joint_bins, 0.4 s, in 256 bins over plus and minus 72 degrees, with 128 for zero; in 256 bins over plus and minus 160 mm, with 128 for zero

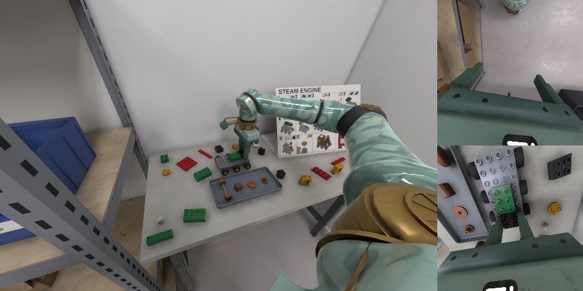R joints 106 78 -90 103 -126 111 -80, 485 -449 55, 0 0 -100, 93 -37 0, 30. L joints 75 140 -54 139 147 -99 95, 225 463 152, 0 -1 -100, -86 50 0, 110. Torso joints 183. Base. Head -42 36. Camera 204 -59 430, 60 -54 -59, -67 -74 0

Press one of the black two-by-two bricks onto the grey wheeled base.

126 128 128 128 129 125 130 0 128 128 128 128 128 128 128 255 128 128 128 128 128 128
